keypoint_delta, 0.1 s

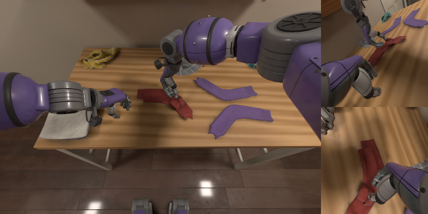R 58 467 362, 38 77 -51, -46 64 62, 23, tips 15 28 124, 21 66 125, 4 66 125, -12 66 122. L -151 445 266, 1 100 1, -57 1 -82, 32, tips 15 -23 124, 21 -70 125, 4 -70 125, -13 -70 121. Base. Head 0 57. Camera 1307, 0 84 54, 100 0 0

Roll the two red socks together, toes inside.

R499497501501500498497505504t500499500i500500500m500500500r500500500 Lt500500500i500500500m500500500 B500500500
